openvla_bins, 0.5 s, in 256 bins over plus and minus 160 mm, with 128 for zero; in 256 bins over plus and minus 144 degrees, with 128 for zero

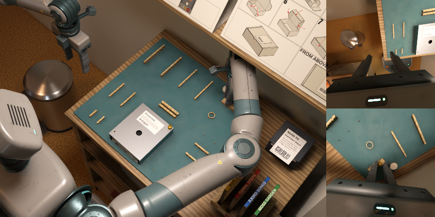R 238 -38 1522, -3 50 87, -6 -87 50, 22. L -291 -157 1413, -3 51 86, 75 58 -32, 72. Base. Camera 1331, 3 -51 -86

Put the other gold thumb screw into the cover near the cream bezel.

128 131 132 128 128 128 45 128 128 128 128 128 128 143 128 128 128
